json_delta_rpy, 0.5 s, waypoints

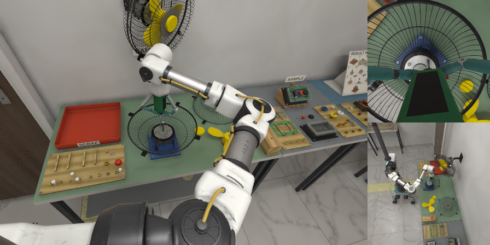R 598 -143 986, 5 1 -100, 39 -92 2, 26, tips 0 -20 165, 20 7 166, -13 11 165. Base. Camera -39 -154 1601, 69 -10 -72, -9 -99 6

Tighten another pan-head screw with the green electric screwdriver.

{"arm": {"position": {"x": 2.7, "y": -0.1, "z": 4.3}, "rotation": {"roll": 0.6, "pitch": -0.5, "yaw": 15.4}, "grip": 0.06, "thumb": {"thumb_x": 0.0, "thumb_y": 25.4, "thumb_z": -17.2}, "index": {"index_x": -34.3, "index_y": -11.8, "index_z": -22.0}, "middle": {"middle_x": 23.4, "middle_y": -19.7, "middle_z": -19.0}}, "base": {"forward": 0.1, "left": -0.2, "turn_left": 0.0}}
